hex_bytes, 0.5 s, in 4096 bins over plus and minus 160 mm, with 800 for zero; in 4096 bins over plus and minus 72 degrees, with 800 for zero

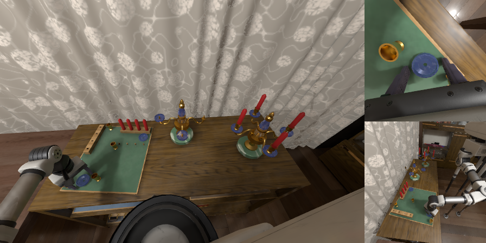R -470 640 228, 0 100 -1, -54 0 -84, 71. Base. Camera 1448, 0 73 68, 100 0 0

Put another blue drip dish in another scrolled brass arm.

7FB80284480B7F97FE670800800800
